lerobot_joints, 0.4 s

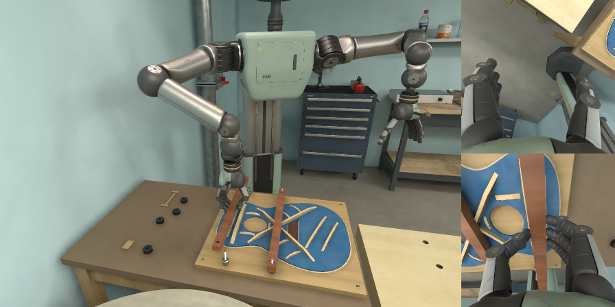R joints 82 51 -114 113 -64 -16 -96, 419 -256 102, 1 0 -100, -41 -91 0, 21, tips 0 -19 144, 23 19 147, 0 19 146, -23 19 146. L joints 133 81 -137 127 -84 3 -137, 371 415 276, -1 1 -100, 0 -100 -1, 126, tips 0 76 145, 23 -74 147, 0 -74 147, -23 -74 147. Torso joints 930. Base. Camera 1226 -391 670, -90 15 -41, 17 98 -3
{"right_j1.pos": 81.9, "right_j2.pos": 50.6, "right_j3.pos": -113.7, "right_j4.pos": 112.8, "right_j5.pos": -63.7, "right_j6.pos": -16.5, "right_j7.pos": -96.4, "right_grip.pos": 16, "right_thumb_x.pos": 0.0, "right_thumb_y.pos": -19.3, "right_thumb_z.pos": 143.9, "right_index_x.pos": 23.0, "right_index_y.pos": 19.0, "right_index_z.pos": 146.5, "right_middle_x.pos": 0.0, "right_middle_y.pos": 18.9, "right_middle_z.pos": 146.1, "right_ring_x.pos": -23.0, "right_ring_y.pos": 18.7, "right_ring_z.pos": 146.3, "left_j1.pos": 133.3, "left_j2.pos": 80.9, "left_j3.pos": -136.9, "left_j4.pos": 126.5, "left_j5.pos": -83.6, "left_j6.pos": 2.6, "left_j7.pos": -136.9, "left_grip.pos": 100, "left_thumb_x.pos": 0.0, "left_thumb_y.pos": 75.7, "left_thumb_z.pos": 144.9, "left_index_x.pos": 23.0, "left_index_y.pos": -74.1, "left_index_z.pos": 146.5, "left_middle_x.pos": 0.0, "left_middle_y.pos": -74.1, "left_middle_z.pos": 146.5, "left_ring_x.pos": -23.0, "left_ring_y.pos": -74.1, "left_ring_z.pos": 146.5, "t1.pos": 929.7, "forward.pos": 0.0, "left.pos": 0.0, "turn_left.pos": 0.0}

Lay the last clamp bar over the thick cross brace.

{"right_j1.pos": 81.6, "right_j2.pos": 47.3, "right_j3.pos": -112.8, "right_j4.pos": 110.9, "right_j5.pos": -64.4, "right_j6.pos": -15.8, "right_j7.pos": -94.7, "right_grip.pos": 5, "right_thumb_x.pos": 0.0, "right_thumb_y.pos": -1.6, "right_thumb_z.pos": 136.0, "right_index_x.pos": 23.0, "right_index_y.pos": 8.8, "right_index_z.pos": 142.8, "right_middle_x.pos": 0.0, "right_middle_y.pos": 9.1, "right_middle_z.pos": 143.0, "right_ring_x.pos": -23.0, "right_ring_y.pos": 8.6, "right_ring_z.pos": 142.9, "left_j1.pos": 133.3, "left_j2.pos": 80.9, "left_j3.pos": -136.9, "left_j4.pos": 126.6, "left_j5.pos": -83.6, "left_j6.pos": 2.6, "left_j7.pos": -136.9, "left_grip.pos": 100, "left_thumb_x.pos": 0.0, "left_thumb_y.pos": 75.8, "left_thumb_z.pos": 144.9, "left_index_x.pos": 23.0, "left_index_y.pos": -74.1, "left_index_z.pos": 146.5, "left_middle_x.pos": 0.0, "left_middle_y.pos": -74.1, "left_middle_z.pos": 146.5, "left_ring_x.pos": -23.0, "left_ring_y.pos": -74.1, "left_ring_z.pos": 146.5, "t1.pos": 929.7, "forward.pos": 0.1, "left.pos": 0.1, "turn_left.pos": 0.0}
